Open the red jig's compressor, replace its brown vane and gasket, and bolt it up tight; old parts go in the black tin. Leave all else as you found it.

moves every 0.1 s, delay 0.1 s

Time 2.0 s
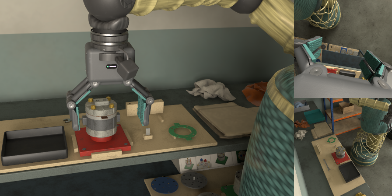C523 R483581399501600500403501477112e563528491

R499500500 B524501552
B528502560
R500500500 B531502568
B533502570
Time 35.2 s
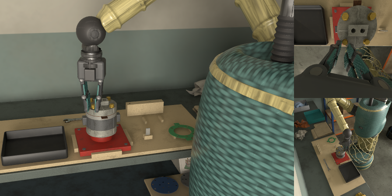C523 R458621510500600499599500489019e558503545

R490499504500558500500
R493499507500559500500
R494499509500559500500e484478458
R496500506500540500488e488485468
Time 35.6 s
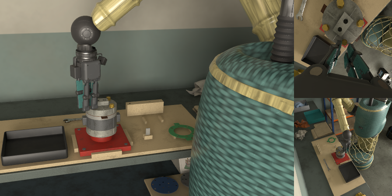C523 R454621513500600500553500415020e551492529

R500500498500495500500
R505500493500458500500
R509499490500444500500
R510499491500442500500
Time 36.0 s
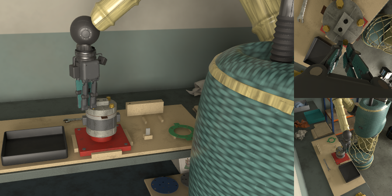C523 R454621512500600501567501426014e551491526

R511499494499442500500
R512499496499442499500
R512499499499442499500
R511499501500443499500
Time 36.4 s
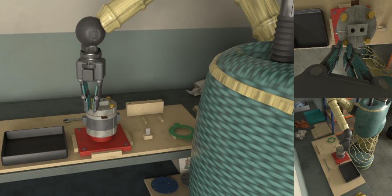C523 R458621510499600501600501504014e557501543

R510499503500444499500
R508499504500452499500
R504499503500473500500
R501499501500492500500
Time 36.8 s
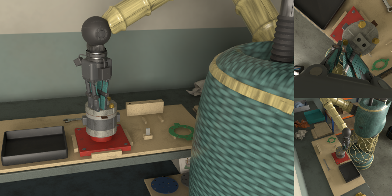C523 R462621512500600500571500571014e563513557

hold
hold
hold
hold
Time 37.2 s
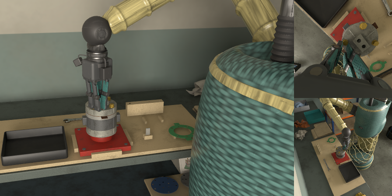C523 R462621512500600500569500573014e563514559

R500498499
hold
hold
R496498496500523500510
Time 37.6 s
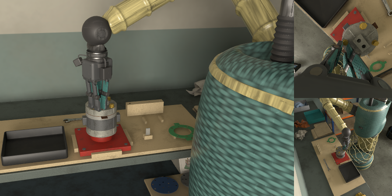C523 R462621512500600500569500573014e563514558

R492498494500546500505
R490498495500554500500e487471468
R490500497500556500500e486471466
R490500500499557500500e485473465
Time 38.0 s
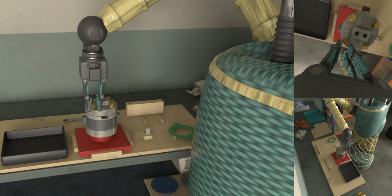C523 R459620510500600500599500515019e559506550

R490499502499556500500e485475465
R491499504500556500500
R492500506500556500500
R493500508500557500500
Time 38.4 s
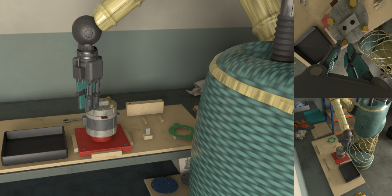C523 R455620511500600500575500434019e553494534

R495500508500551499489
R499499501500512500500
R504499493500467500500
R507499490500446500500
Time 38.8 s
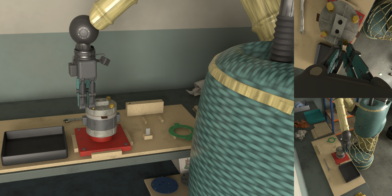C523 R453620514500600500544500410013e549489522

R509499491500441500500
R511499493499440500500e518524540
R511499495499440500500e518526540
R512499498500441500500
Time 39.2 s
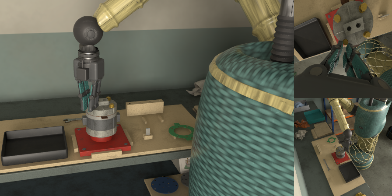C523 R457620510499600500597501477012e555497538

R511498501500443499500
R510498503500445499500
R508498505500446500510
R503498503500475500507
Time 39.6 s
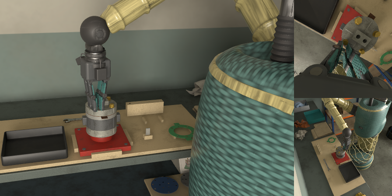C523 R462620511500600500581500559013e561509554

R497500497499519499500
R492501494499546499500
R490500494500554500500
R490499498500556500500
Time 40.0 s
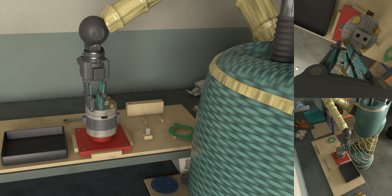C523 R460620510500600499595500532019e561508553

R490499501500557500500
R489500503500558499500
R490500504500559499500
R492499506500559500500
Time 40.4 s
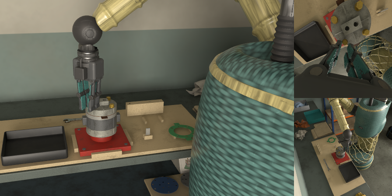C523 R455620511501600500585499447019e554497537

R494499508500558500500
R497499507500540500488e490485469
R501500499500495500500e501499499
R505499493500458501500
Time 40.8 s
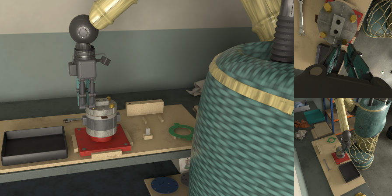C523 R453620514500600500535500406016e549489521

R508499490500444500500
R510499492500442500500
R511499494500442500500
R512499497500442500500
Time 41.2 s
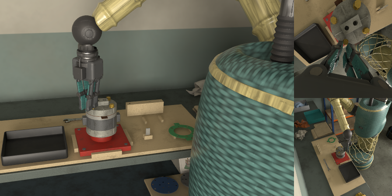C523 R456620511500600501592501461012e554495535

R512499500500443499500
R511499502500443499500
R510499504500444499500
R507498505500452499500
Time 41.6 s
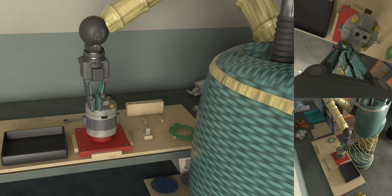C523 R461620511500600500589500545012e561507551

R503497504500473500500
R500496501500492500500
R499496500
hold
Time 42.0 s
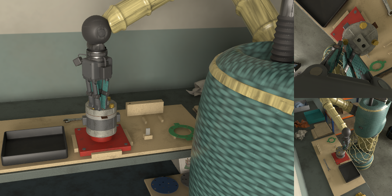C523 R463620512501600499569500573012e563514558

hold
R499498500
R498499500501504501510
R496499497501523501507
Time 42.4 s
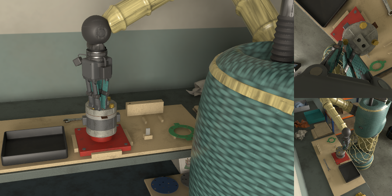C523 R463620512501600499569500572012e563514558

R492499495500544500500
R490500494500554500500
R490500497500556500500
R490500500500556500500
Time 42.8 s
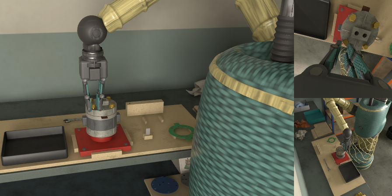C523 R459620510500600500599500515019e559506550

R490500502500556500500
R490500504500557500500
R491499506500557500500
R493499507500556500500
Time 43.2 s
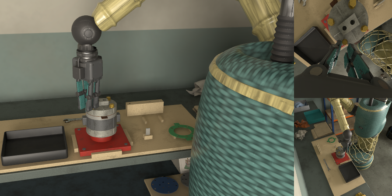C523 R455620511500600500575500434019e553495534

R496500508500551500488e487481461
R499499502500513500500e496493487
R503499494500469500500
R508499490500447500500
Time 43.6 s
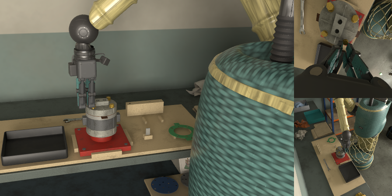C523 R453620513500600500543500410012e549489522

R509500491500442500500
R510500493500442500500
R511499496500442500500
R512499498500443500500
